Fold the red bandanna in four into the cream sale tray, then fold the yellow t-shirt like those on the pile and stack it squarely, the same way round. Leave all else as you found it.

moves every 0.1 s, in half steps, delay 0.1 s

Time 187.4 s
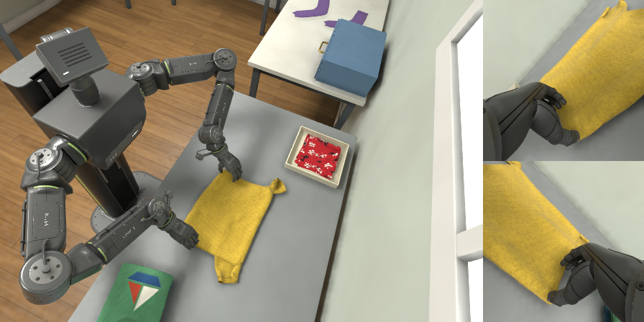C557 R475744326500600500592500461050t512508605i518570605m503571606r489571602l477573592e408673280 L510743389500600500416500555051t513492604i518429605m503429605r489429602l477428592e499676475

L498518501
R498508501
hold
Rt500502500i500498500m500498500r500498500l500498500 Lt500498500i500502500m500502500r500502500l500502500
Rt500505500r500494500l500494500 Lt500493500i500503500r500506500l500505500
Rt501511499i500494499m500497499 Lt501487500i500506500m500503500l500505500
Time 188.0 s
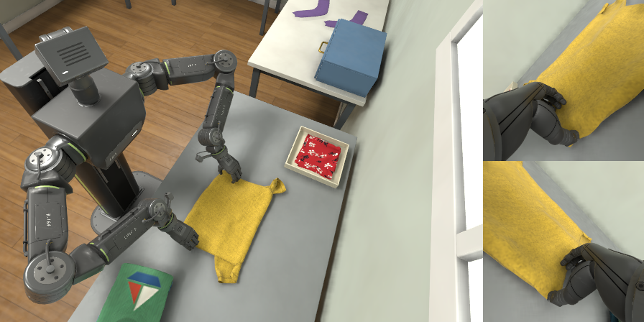C557 R475746327500600500592500461050t512508605i518570605m503571605r489571602l477572592e409675280 L510746389500600499416500555050t512492604i518429605m503429605r489429602l477428592e500677474

Rt501516498i500492499m501495499l500496500 Lt501483499i500508500m500504500l500504500
Rt501515498i500491499m501494499r500496500l500497500 Lt501485498i500508499m500505499r500503500l500503500
Ri500493500m500494500r500495500l500495500 Li500508499m500506500r500505500l500505500
Rt500503500m500495500r500494500l500494500 Lt500497499m500505500r500506500l500506500
Rt500499500r500494500l500494500 Lt500501501i500503500r500506500l500505500
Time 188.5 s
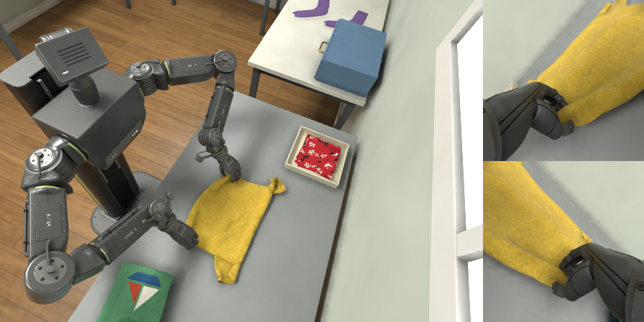C557 R476746326500600500592500461029t513523603i518563605m504565604r489564602l477566592e409675280 L510746389500600499416501555028t513476603i518436605m503434604r489435602l477434592e500677474

Rt500497501m500497500r500495500l500495500 Lt500503501r500504500l500504500
Rm500499500r500498500l500498500 Lt500504501l500502500
Rt500495501i500501500m500501500r500502500l500503500 Lt500506501i500499501m500499501r500498500l500498500
Rt499493501i500503501m500503501r500507500l500507500 Lt500509501i500497501m500498501r500494500l500494500
Rt499493501i500504501m500503501r500507500l500507500 Lt499509501r500493500l500493500
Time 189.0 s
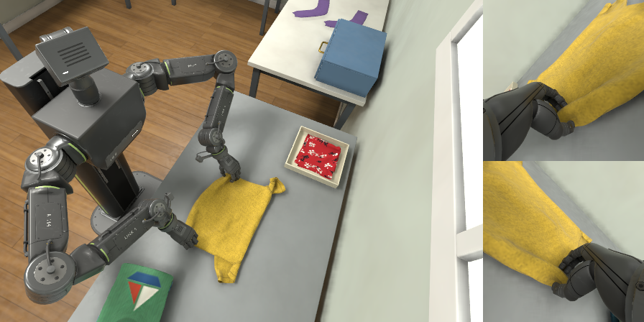C557 R476746326500600500592500461026t513522604i518561605m504561604r489558602l477559592e409675280 L510746389500600499416501555026t513477603i518439605m503438605r489442602l477440592e499677474

Rm500503501l500505500 Lt499508501i500496500m500497500
Rt500497500i500504500 Lt500506501
Rm500502500 Lt500505501i500496500
Ri500504500m500502500 Lt500505500m500498501
Rm500503500 Lt500505500m500499501
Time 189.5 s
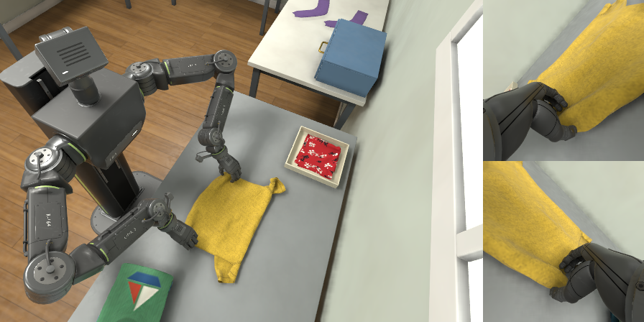C557 R475746327500600500592500461036t512515604i518563605m504563605r489564602l477566592e409675280 L510746389500600499416501555036t513484604i518436605m503435605r489435602l477433592e499677474

Ri500504501
Rt500503500i500500501m500500501r500496500l500495500 Lt500499500i499500500r500504500l500504500
Rt501509499i500496500m500498500r500495500l500494500 Lt501492500i500503500m500501500r500505500l500505500
Rt501514498i500493499m500496500r500495500 Lt501486498i500506499m500503499
Rt501514497i500492498m500495499r500496500l500497500 Lt501484497i500508499m500504499
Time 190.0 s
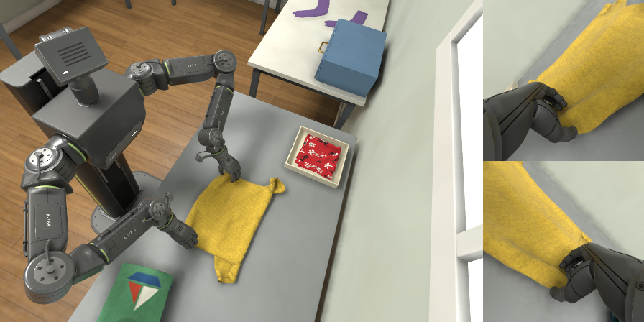C557 R475746327501600500592500461034t513517604i518563605m504564605r489562602l477563592e409675280 L510746389500600499416501555038t513486604i517435605m503435605r489438602l477436592e500677474

Rt501511497i500492498m500495499r500497500l500497500 Lt501487497i500508499m500505499r500503500l500503500
Rt500506499m500496500r500496500l500496500 Lt500492498i500507499m500505500r500503500l500503500
Rt500504499i500495500m500496500 Lt500495499i500506499m500504500r500504500l500504500
Rt500503499r500497500l500497500 Lt500496499i500505499m500504500r500504500l500504500
Rt500504499i500496500m500497500r500497500l500497500 Lt500496499i500505499m500503500r500504500
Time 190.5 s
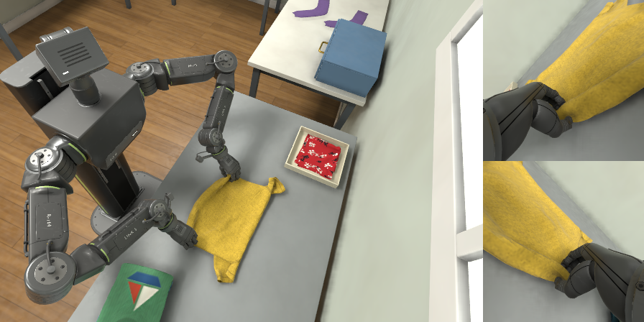C557 R476746326500600500592500461012t514531602i518555604m504557604r489556602l477557592e409675280 L510746389500600499416501555013t514469601i517444604m503442604r489443602l477441592e499678474

Rt500504499i500496499m500497500r500497500 Ll500503500
Rl500497500 Lt500496499m500502500r500502500
Rt500503500i499496500m500498500r500498500 Li500504500m500502500r500502500l500502500
Rt500503500m500498500r500498500
Rt500504499i500496499l501499500 Lt501496499m500502500l500502500
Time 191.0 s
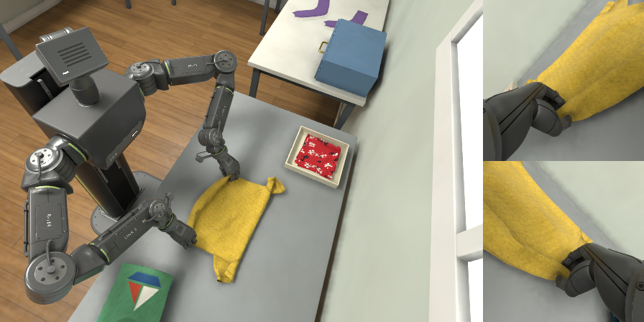C557 R476746326500600500592500461006t514534601i518552604m504554604r489552602l476553592e409675280 L510746389500600499416501555008t513467601i518447604m504446604r489447602l477445592e499678474

Rt500505499i500495499m500497500r500498500l501498500 Lt501495499i500504499m500502500r500502500
Rr500498500 Lm500502500l500502500
Rl500498500 Lt500494499i500505499m500503500r500502500
Rt500506498i500494499m500497500r500498500l500498500 Ll499502500
Rr500498500l500498500 Lr500501500
Lt500493498i499506499m500503500r500502500l500502500
Rt501507497i500493498m500497499r500498500l500498500
Li500507498m500503499
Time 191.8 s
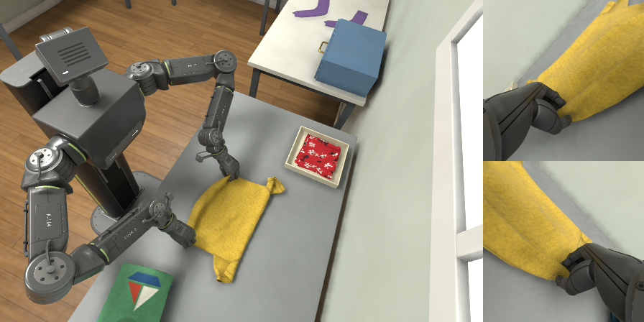C557 R476746326500600500592500461003t514535602i518550605m504550605r489547602l477549592e409675280 L510746389500600499416501555005t513466603i517448605m503448605r489451602l477450592e499677474

Lt501492497i500507498m500504499r500502500l500502500
hold
Rt500508497
hold
Ri499493498
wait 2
R502490499499500498500r500499500 L503490501499500498500t501491497
R507476497498500495500 L506476499498500496500
R511464495496500491500l500499500e498478501 L509464496497500493500i500507498
R513458494496500491500e496480500 L511458495496500491500m500503499r500501500l500501500
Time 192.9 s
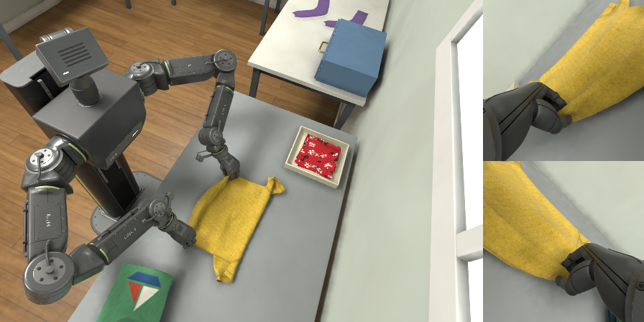C557 R476744326502600500592498461002t513534602i517550605m503549604r489546602l477548592e409675280 L511744389501600499416502555004t514466603i518449605m503450604r489453602l477452592e499677474

R513458494496500491500e496480500 L511456495494500492500i499508498
R511460495496500491500 L509460496494500492500
R507470497 L505470498
R504484498 Lt501490496r500501500
Lm500503499l500501500
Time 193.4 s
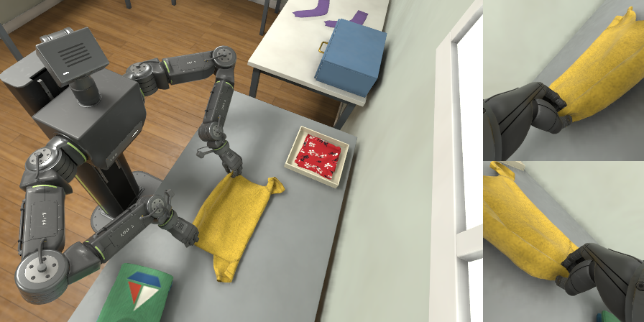C557 R479737325508600497592492461002t513534602i517550605m503549604r489545602l477547592e408671280 L513737388507600495417508554004t513466603i517450605m503450604r489454602l477453592e499674476

Rt501509497
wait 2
R519476489497498493500i500492498m500497499 L515476494497500493500
R539452480494498487500 L532454488493500488500
R554434474493498484500 L545434482491500484500e498474501
R558426472492496482500t501509497i499492497r500499500l500499500 L547426482488500483500e497474499
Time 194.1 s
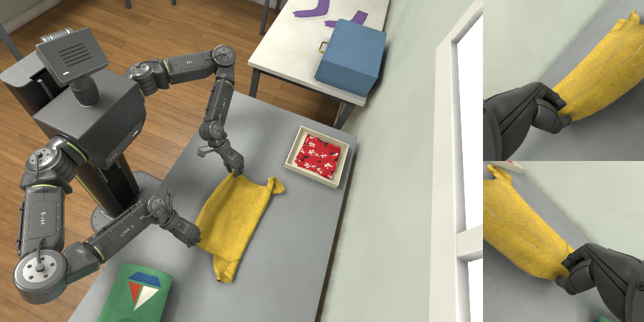C557 R482734323511599496592488462002t513535603i518550605m503549605r489545602l477547592e408670280 L515733387510599494417512554004t513466603i517449605m503450604r489454602l477453592e498673476

R558422472492496482500m500497499 L547422482488500483500e497474499
R554420474493496479500 L545420482488500483500e496474502
R549418478493498479500t501510496 L543418483488500483500e497476497
R545418478493498479500 L540416482489500481500e497478499
R544414481494498481500 L538414483490500483500e498476495
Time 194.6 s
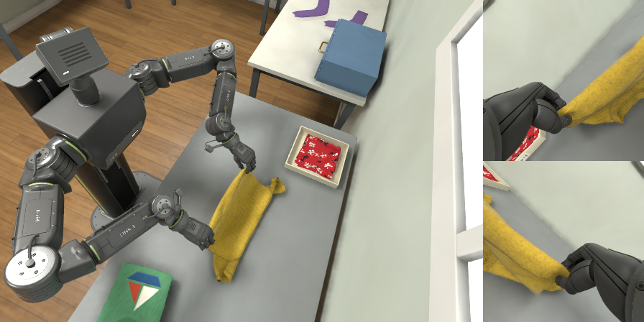C557 R494718317524597491590475465002t513535603i517550605m503549605r489544602l477546592e407665280 L526718383521597486419525553004t513466603i517449605m503450605r489454602l477453592e498668477

R541412480494498481500i500491497 L538412483490500483500e498474495
R540408482493498484500 L537410484488500483500e496470495
R537408484493496484500 L537408484489500485500e497472493
R535406485495496483500 L535406485489500485500e497474493
R533404485494498481500 L533404485491500484500e498474490
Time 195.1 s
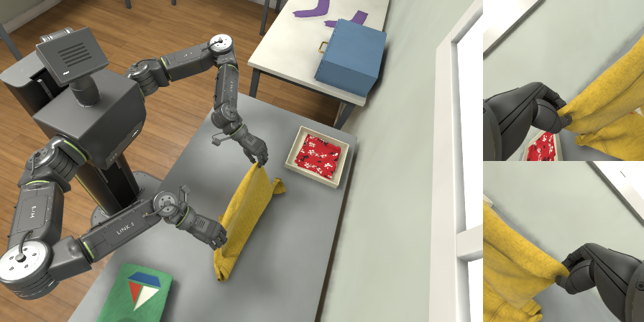C557 R504700313535593487587462468002t514535603i518550605m503549605r489544602l477546592e407659281 L534700379532592479423538551004t513466603i517449605m503450605r489454602l477453592e497662476

R529404487494498481500 L529404487491500484500e497474488
R525402487495498483500 L527402488490500483500e496472491
R519402489495498483500 L522402490489500485500
R516402491495498483500 L518400492489500485500
R513400494493498484500e496470511 L513402494492500486500
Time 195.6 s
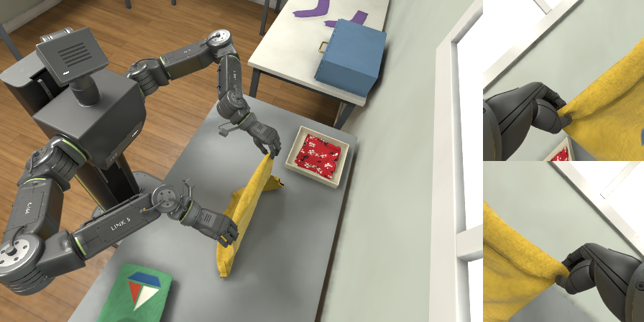C557 R510680310547587484582451471002t514535602i518550606m503549605r489544602l477546592e406653283 L541680375541587473427549548004t513466603i517449605m503450605r489455602l477453592e496656474

R511400495494496485500e497468512 L511402495492500486500
R509400496495496485500e497468512 L509400496492500486500
R509400496496498486500 L509398496492500486500
R507398497496498486500 L507398497492500486500
R505398498495498485500 L505400498493500488500e490468487
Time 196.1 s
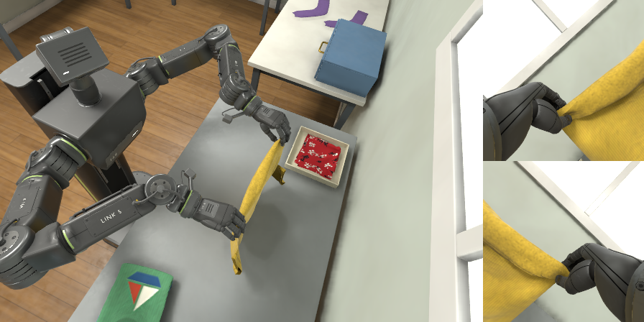C557 R514660308556581482577441475002t514535602i518550606m503549605r489544602l477546592e405647285 L544659374549581468432559545004t513466603i517449605m503450605r489455602l477453592e494650473

R504398498495496485500 L504398500493500488500e488466488
R500402500496496486500 L500402500493500488500e488468488
R497428499498498490500 L498428501
hold
R498484501
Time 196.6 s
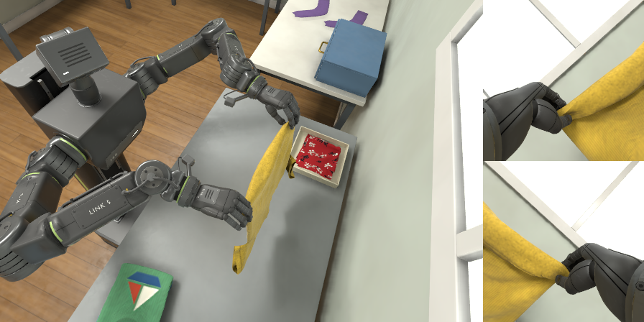C557 R515640308563575481572434478001t514536602i518550606m503549605r489544602l477546592e405642288 L546639373555575464437566542004t513466603i517449605m503450605r489455602l477453592e492644471

R498494501499500498500 L498494501497500499500
R498498501
hold
hold
hold
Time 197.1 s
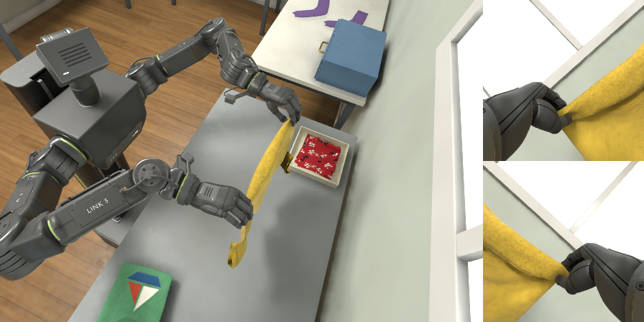C557 R515638308564574481571433478001t514536602i518551606m503549605r489544602l477546592e405642288 L546638373556574463438567541004t513466603i517449605m503450605r489455602l477453592e492643470

hold
hold
hold
hold
hold
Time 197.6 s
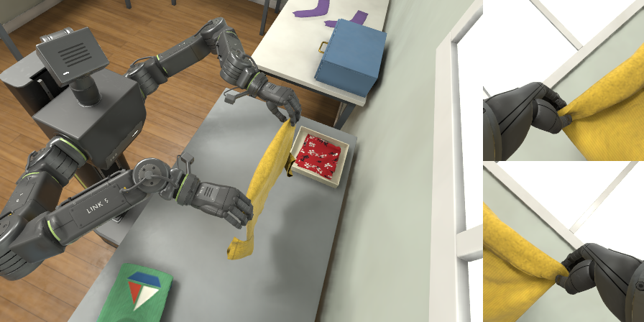C557 R515638308564574481571433478001t514536602i518551606m503549605r489544602l477546592e405642288 L546638373556574463438567541004t513466603i517449605m503450605r489455602l477453592e492644470

hold
hold
hold
hold
hold
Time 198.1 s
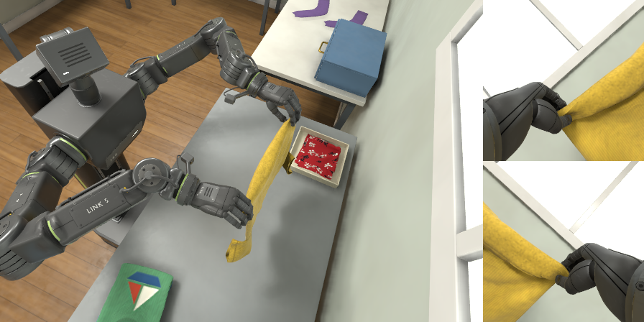C557 R515638308564574481571433478001t514536602i518551606m503549605r489544602l477546592e405642288 L546638373556574463438567541004t513466603i517449605m503450605r489455602l477453592e492644470

hold
hold
hold
hold
hold
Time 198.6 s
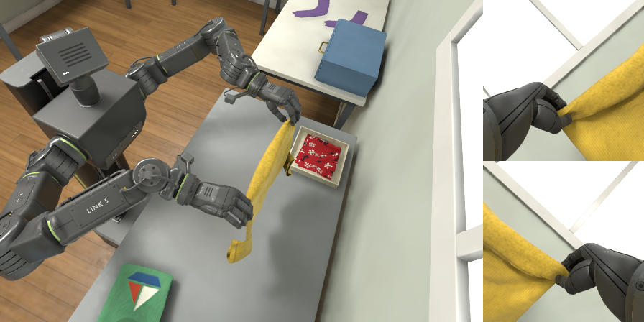C557 R515638308564574481571433478001t514536602i518551606m503549605r489544602l477546592e405642288 L546638373556574463438567541004t513466603i517449605m503450605r489455602l477453592e492644470

hold
hold
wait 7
B500498502
B499493509
B497484519
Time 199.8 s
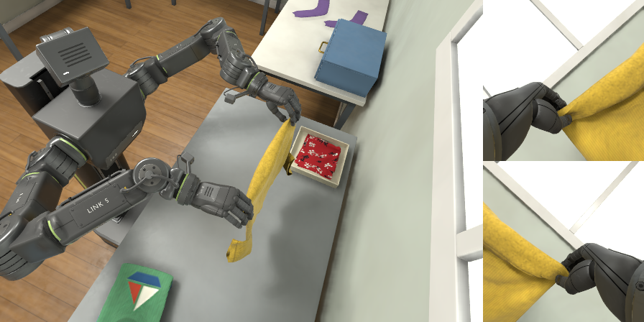C557 R515638308564574481571433479001t514536602i518551606m503549605r489544602l477546592e405642288 L546638374556574463437567540004t513466603i517449605m503450605r489455602l477453592e492644470

R495498498 B495475529
B494468538
Rt500509497 B494461546
B493454554
B493448561
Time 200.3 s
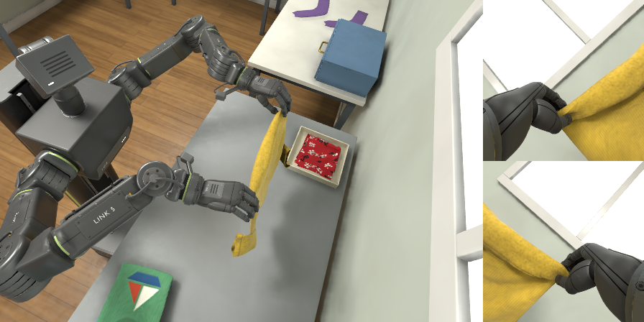C557 R518638312566574490573433489001t514536603i518551606m503549605r489544602l477546592e411642278 L539637382560574471433567531004t513466603i517449605m503450605r489455602l477453592e475643470

Rr500499500 B492444567
Rm500496499 B492440572
Rl500499500 B492436576
B492434578
Rt500510496i499490497 B491433579
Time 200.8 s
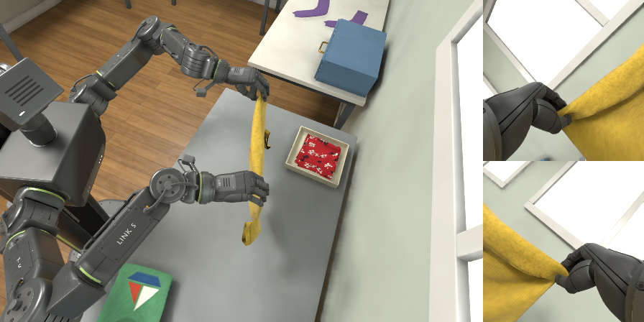C557 R524638322566574508574433509001t514536603i518551606m503548605r489544602l477545592e429642260 L525638394566574489427567512004t513466603i517449605m503450605r489455602l477453592e441644462

B491433579
B492435577
B492437575
B492440571
Rr500499500 B492445566
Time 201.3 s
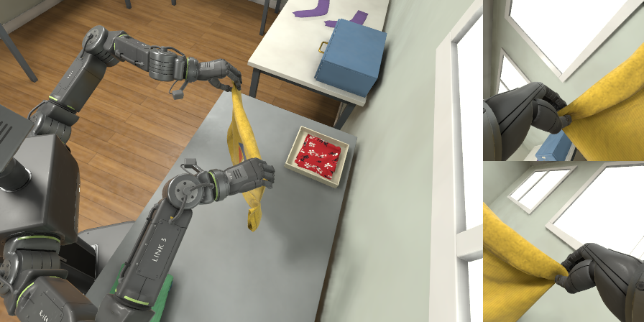C557 R526638331562574526569433528001t514535603i517550606m503548605r489543602l477545592e454642246 L508638401567574507426567492004t513466603i517449605m503450605r489455602l477453592e406644442

B493450559
B494456552
B494463545
B495470536
B496478526
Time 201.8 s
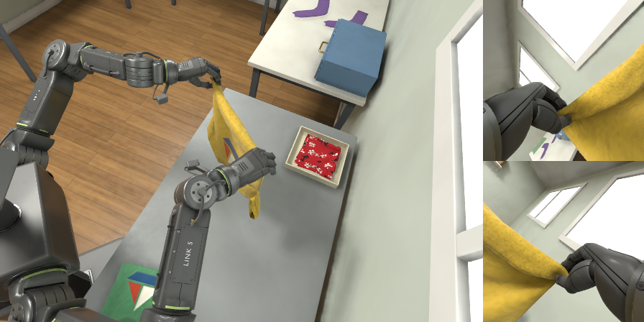C557 R527638340554574539560433543001t515535603i517550606m503547605r489543602l477545592e474642241 L493638404563574522430567475004t512466603i517449605m503450605r489455602l477453592e384644422

B497486517
hold
hold
hold
hold
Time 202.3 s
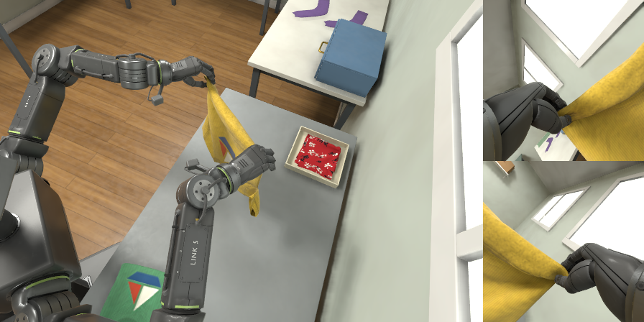C557 R526638342553574542558433546001t515535603i517550606m503547605r489543602l477545592e479642240 L490638404562574525431567472004t512466603i517449605m503450605r489455602l477453592e379644416

L498498496
hold
hold
hold
hold
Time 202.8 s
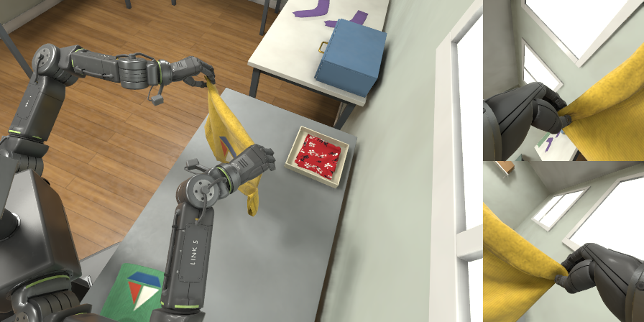C557 R526638342553574542558433546001t515535603i517550606m503547605r489543602l477545592e479642240 L490638404562574525431567472004t512466603i517449605m503450605r489455602l477453592e379644416

hold
hold
hold
hold
R518508516503498497500 L507508506500494500500
R539516533505498496500 L516516512502490499500
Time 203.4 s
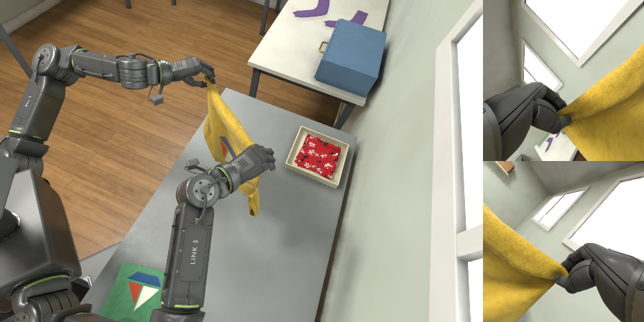C557 R526638342553574542558433546001t515535603i517550606m503547605r489543602l477545592e479642240 L490638405562574525431567472004t512466603i517449605m503450605r489455602l477453592e379644416

R556524547506498493500 L526524519501486497500
R563528553506496493500 L531526521501484497500
R563528553507496490500e520522555 L529528522501484497500
R562528551507496490500e519524557 L529526520501484497500
R562526551508496492500e516524561 L529526520501484497500
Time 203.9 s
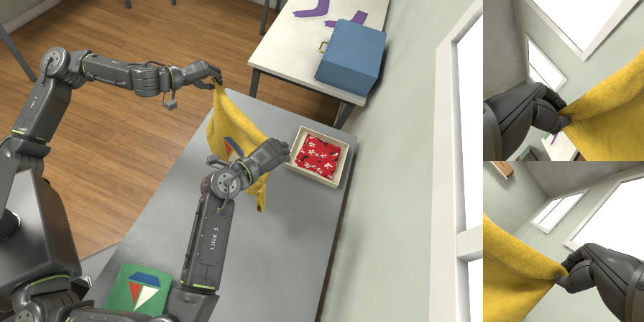C557 R538643352555570545554429545001t515535603i517550606m503547605r489543602l477545592e483645248 L496643409560574531435568466004t512466603i517449605m503450605r489455602l477453592e384645415

R561526554508496492500e516528565 L529526520503484497500
R563526553508496492500e513530569 L529526522504484498500
R563528553507498490500e513536573 L529526522504484498500
R563528553507498490500e508536577 L529526520501484497500
R563528553507498490500e504536583 L529526520501484497500
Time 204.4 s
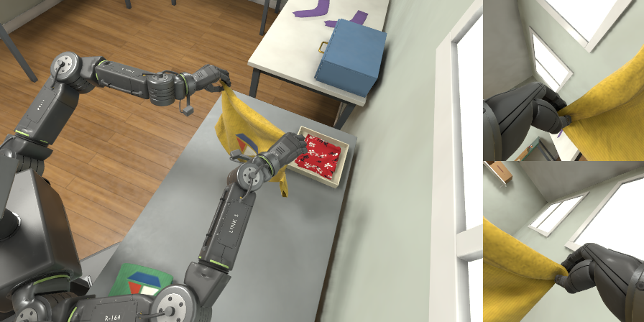C557 R552649363557565550549424543001t515535603i517550606m503547605r489543602l477545592e486651261 L502649414557572539440569460004t512466603i517449605m503450605r489455602l477453592e391647413

R563526553508496492500 L529526520501484497500
R560526552508496492500 L529526520502484499500
R552522545508496492500 L525522517502486499500
R545520537506498493500 L519518513501488497500
R539528533503498497500 L516514511501490497500
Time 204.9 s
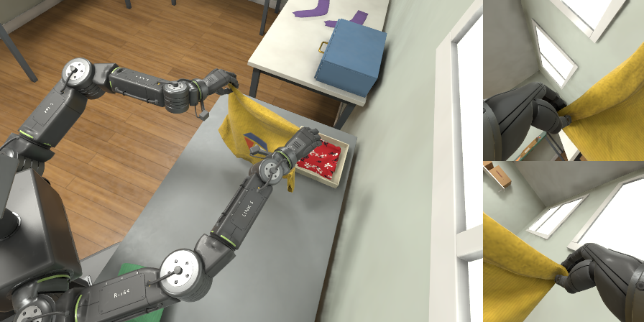C557 R564654373558561554545421541001t515535603i517550606m503547605r489543602l477545592e486657278 L508654418554572545445570454004t512466603i517449605m503450605r489455602l477453592e399649410

R525524522 L509514505502492499500
R506510504 L499516494500494500500
R491502484501500497500e516524476 L490516483
R483506471e528526449 L482516475498498501500e499500503
R480510465498498501500e528524440 L481518471499500503500e495498502
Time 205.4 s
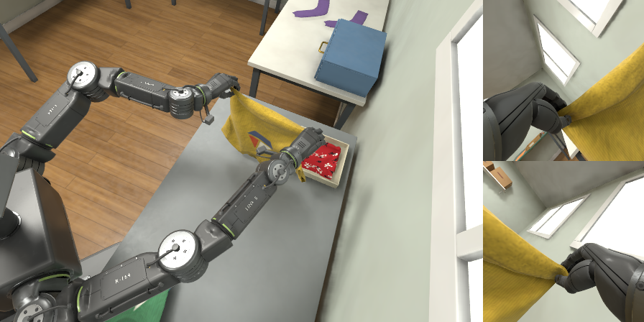C557 R569659377558560555543420541001t515535603i517550606m503547605r489543602l477545592e483660289 L509658418551571548448570451004t512466603i517449605m503450605r489455602l477453592e402650409

R471520460497496503500e528520429 L475526463497500503500e493498503
R464532453494496507500 L467534455495500504500
R459538446492494508500 L462540449493500505500
R459542442491494509500 L460542443494500507500e491486500
R458546440491494509500 L459544442494500507500e491468491
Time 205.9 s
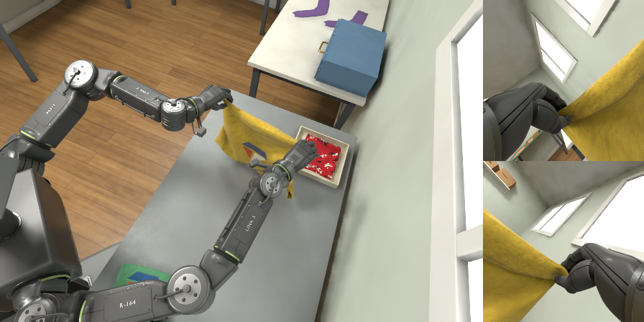C557 R564663370556563554545422544001t515535603i517550606m503547605r489543602l477545592e489665272 L504663411550573546447568450004t512466603i517449605m503450605r489455602l477453592e400650410

R458548440491494509500 L459544442494500507500e492454482
R457548442491494509500 L460546443494500507500e494452476
R459546442491492509500 L460546443494500507500e496450471
R458548444490492511500 L459544446494500507500e501450467
R460548443490492511500 L458544444494500507500e503448462
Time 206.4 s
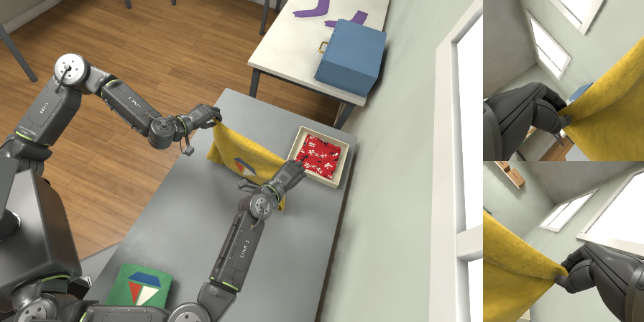C557 R555674356550569552547428551001t515535603i517550606m503547605r489543602l477545592e490667255 L496674398547577543443563448004t512466603i517449605m503450605r489455602l477453592e397642407

R460548443490494511500 L458544444492500508500e506448458
R460548443491494509500 L458546444492498508500e509450452
R458548444491494509500 L459546446493498510500e512450447
R461548445489494509500 L460548448493498510500e514452442
R461548445487494510500 L461548447491498510500e516454436
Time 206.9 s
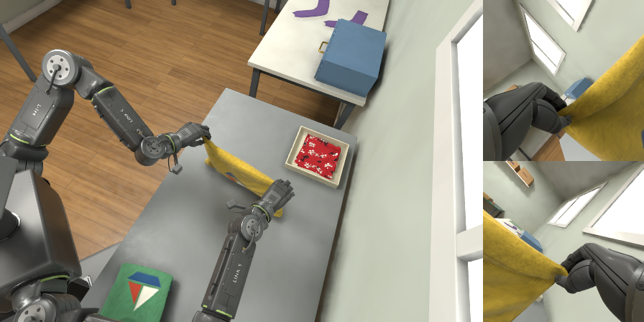C557 R547684345543575550549434557001t515535603i517550606m503547605r489543602l477545592e488669241 L487684386543581539440558445004t512466603i517449605m503450605r489455602l477453592e398631399

R461548447487494510500 L461548447490498511500i500508497e517458434
R461550447487494510500 L460548448490498511500e519472444
R460550448487494510500 L460550450490498511500e522488460
R460548450485494511500m501497499l500499500 L462550449490496511500
R460550450485494511500 L462550449490496511500
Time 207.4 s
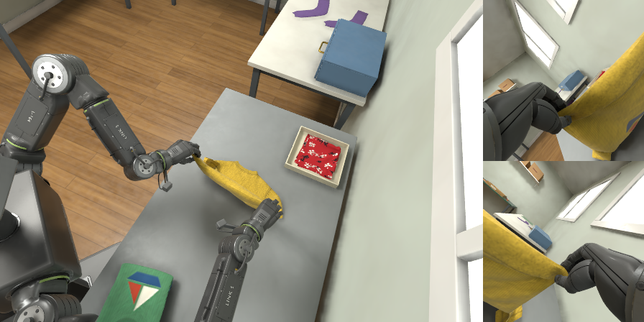C557 R539694333536582544551443565001t515535603i517550606m503547605r489543602l477545592e485669230 L479694375536587534437550440004t512466603i517450605m503450605r489455602l477453592e401624387

R462550449485494511500 L461550447490498511500e527500466
R462550449487494510500 L461550447489498509500e524494456
R461550447487494510500t499511496 L461548447489498509500e526498460
R461548447487494510500 L460548450490498511500e528506468
R460548450487494510500i500490497 L460548450490498511500e527502457
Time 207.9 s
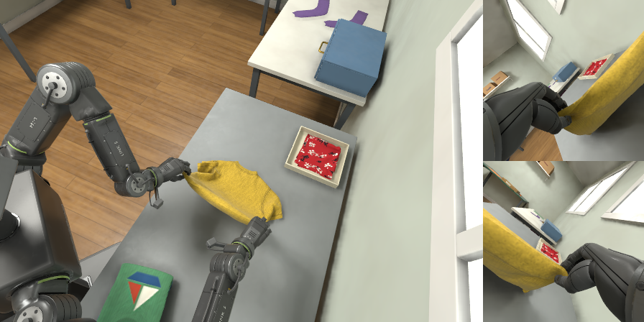C557 R531705322528588537552453572001t515535603i517550606m504547605r489543602l477544592e480670221 L472705364529591528435541436004t512466603i517450605m503450605r489455602l477453592e407624380

R460548450485496511500 L462550449490498511500e526500454
R460548450487498510500 L461548447488498512500e527506457
R461548447487498510500t499512495m500497498 L461548447488498512500e531520480
R460548448486498508500i499490496r500499500 L460548448486498513500e535534500
R460548448486498508500 L460548450486498513500e540552517
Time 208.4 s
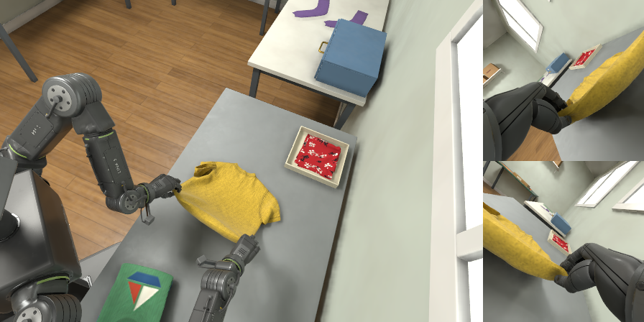C557 R523716311521593530553464577001t515535603i518550606m504547605r489543602l477544592e475672212 L464716353521595522433531432004t512466603i517450605m503450604r489455602l477453592e412625372

R460548450486498508500m500497499 L462548449486498513500m501503499e541554515
R461548447487498510500 L461548447488498512500
R461546447487498510500 L461548445488498512500
R461546445487498510500 L461548445488498512500
R460546448486496508500 L461548445486498513500t502489496
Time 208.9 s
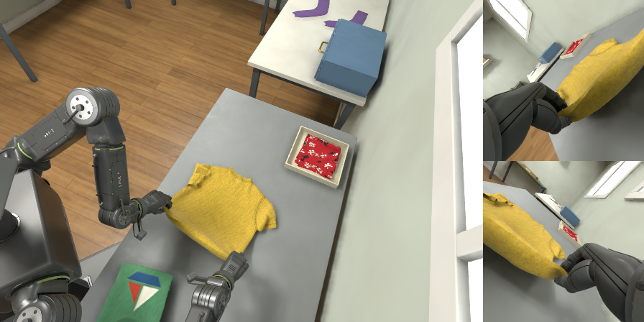C557 R515726300514597521554474580001t515535603i517550606m504547605r489542602l477544592e469676205 L456726342513598513432518429004t512467603i517450605m504451604r489454602l477453592e420634372

R460544450486496508500 L463546451488498512500
R470532463 L471532465491498509500
R482518479 L482516479
L490506493496500502500
R496500500498500501500
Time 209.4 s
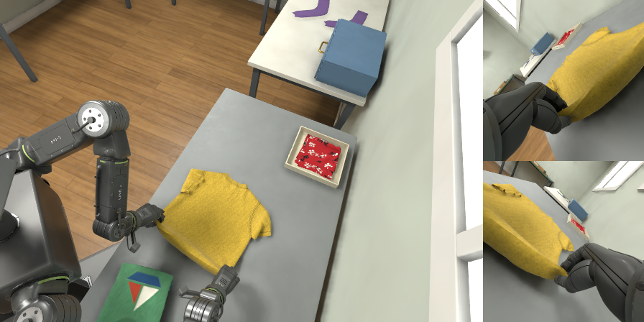C557 R510733292510598515554482583001t515535603i517550606m504546605r489542602l477544592e463678200 L450733334506600507432509427004t512467603i517450605m504451604r489455602l477453592e426641368

L498500501
R498498501
hold
hold
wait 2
R499508503496500502500 L496508502498500501500
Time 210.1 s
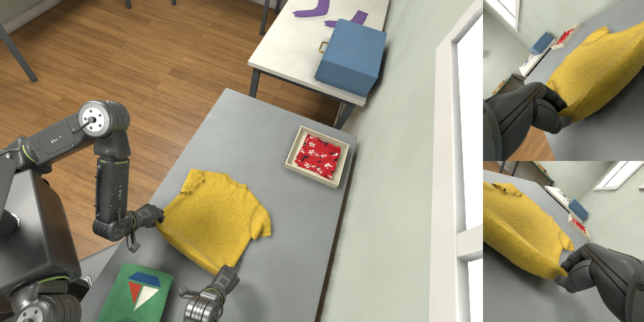C557 R510733292509599514554483583001t515535603i517550606m504546605r489542602l477544592e463678200 L450733334506600506432509427004t512467603i517450605m504451604r489455602l477453592e426641368

R499516503493500503500 L499516503497500503500
R500524504492500506500 L499524503495500504500
R500526504490500507500 L500526504495500504500e510530513
R500526504490500507500 L499528503495500504500e512534517
R499526503490500507500 L500528504e512536517
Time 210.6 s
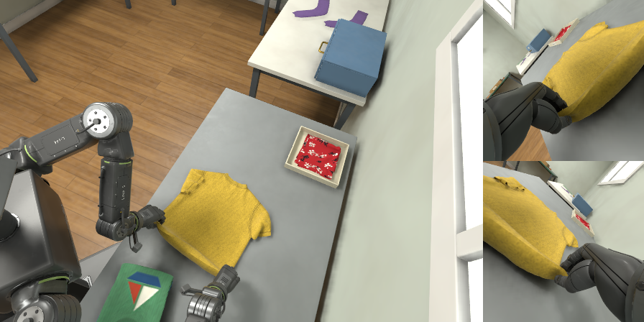C557 R510738292506599510554489583001t515535604i517550606m504546605r489542602l477544592e465678202 L450737334504600504432505427004t512467603i517450605m504451604r489455602l477453592e427644370

R499526503489500505500 L499528503495500504500e510534517
R499528503489500505500 L499528503e509532516
R500528504489500505500 L499528503495500502500e507532516
R498526505492500506500 L499526503495500502500e506532515
R499518503493500505500 L499518503e504524514
